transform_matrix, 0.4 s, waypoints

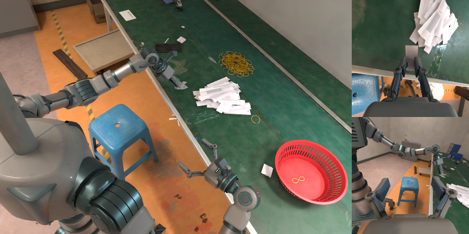R 328 -278 254, 19 98 -7, 97 -18 18, 96. L 704 18 90, 39 -44 -81, -25 -90 37, 19. Base. Camera -46 -440 958, 52 32 -79, 56 -83 4
right matrix: -0.165 0.967 0.194 0.328 0.102 -0.179 0.978 -0.278 0.981 0.182 -0.069 0.254; gripper: 0.096
left matrix: 0.888 -0.248 0.387 0.704 -0.058 -0.896 -0.440 0.018 0.456 0.369 -0.810 0.090; gripper: 0.019
base: 0.000 0.000 0.000

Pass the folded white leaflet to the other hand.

right matrix: -0.165 0.967 0.195 0.328 0.103 -0.179 0.978 -0.278 0.981 0.182 -0.070 0.254
left matrix: 0.931 -0.190 0.312 0.669 0.054 -0.773 -0.632 -0.072 0.361 0.605 -0.709 0.117; gripper: 0.018
